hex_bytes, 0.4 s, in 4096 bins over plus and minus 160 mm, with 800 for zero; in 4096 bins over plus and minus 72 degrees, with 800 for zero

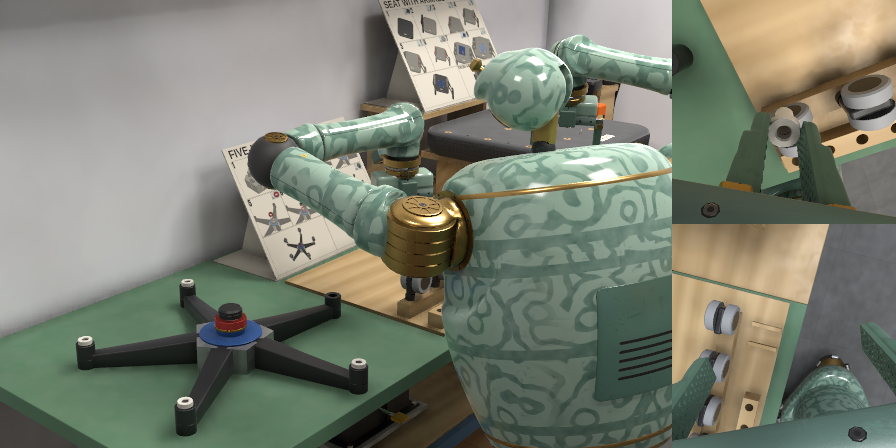R 474 484 1887, 5 97 22, 97 0 -22, 110. L 127 598 1706, 1 100 1, 97 -1 26, 23. Base. Camera 758, 0 32 95, 100 0 0

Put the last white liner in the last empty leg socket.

8008008008008008000007FD3288A98017F97A4FFF800800800
